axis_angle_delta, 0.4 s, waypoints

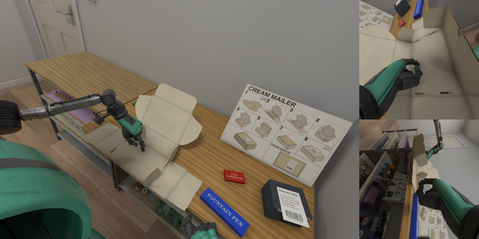R 352 -356 791, 79 5 -61, 16 94 29, 0, tips 33 78 94, 29 110 121, 6 40 64, -10 37 59, -22 37 55. L 463 74 778, -3 11 -99, -38 92 11, 0, tips 32 -78 95, 29 -110 121, 6 -40 64, -10 -37 58, -22 -38 55. Base. Camera 103 -330 1354, 70 36 -62, 55 -82 14

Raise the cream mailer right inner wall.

right position: 1.3 2.1 -5.1; rotation: -0.08 0.34 0.94 2.0; thumb: 0.0 0.0 0.0; index: 0.0 0.1 0.0; middle: 0.0 0.0 0.0; ring: 0.0 -0.1 0.0; little: 0.0 0.0 0.0
left position: -0.5 0.6 -1.2; rotation: 0.90 0.40 -0.17 3.3; thumb: 0.0 0.0 0.0; index: 0.0 2.0 0.5; middle: 0.0 0.1 0.0; ring: 0.0 0.0 0.0; little: 0.0 0.0 0.0
base: 0.0 0.0 0.0
